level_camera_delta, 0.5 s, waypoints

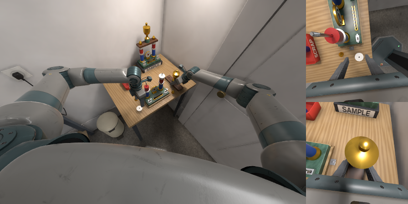R 190 710 624, -31 85 43, 81 0 58, 57. L -96 633 375, 0 100 0, 58 0 -82, 66. Base. Camera 729, 0 86 51, 100 0 0

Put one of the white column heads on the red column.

R500499500500500500490 L490553482500500500500 B500500500
